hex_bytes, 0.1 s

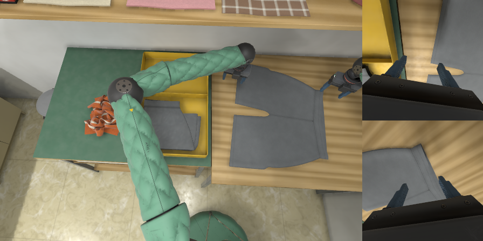R 737 913 507, -1 100 0, 90 0 -43, 79. L 254 899 577, 1 100 7, 96 1 -27, 79. Base. Camera 1046, -1 93 37, 100 1 0

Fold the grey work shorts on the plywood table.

85A7D08537F48018195178D785F8587FD80E7F9514800800800
